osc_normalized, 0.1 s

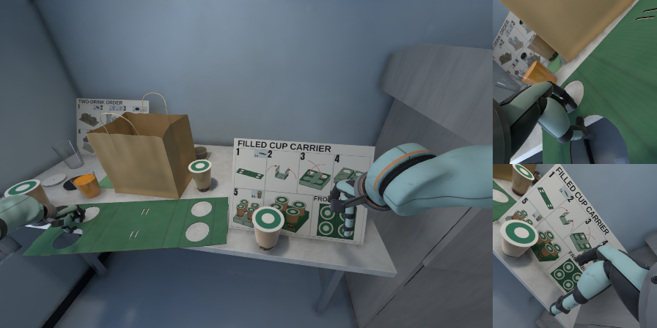R 502 -170 215, 0 0 -100, 100 0 0, 81, tips 13 -10 103, 18 87 105, 3 89 105. L 595 624 1, 0 0 -100, -99 -14 0, 10, tips 13 -22 92, 15 -52 93, 5 -38 53. Base. Head 4 22. Camera 202 8 548, 82 6 -57, 7 -100 -1

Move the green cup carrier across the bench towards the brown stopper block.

[0.000, 0.000, 0.000, 0.000, 0.000, 0.000, -1.00, 0.000, 0.000, 0.000, 0.000, 0.000, 0.000, 0.000, 0.000, 0.000, -0.007, 0.005, 0.000, 0.000, -0.005, -0.008, 1.00, 0.000, 0.000, 0.000, 0.000, 0.000, 0.000, 0.000, 0.000, 0.000, 0.000, 0.000, 0.000, 0.000, 0.000]
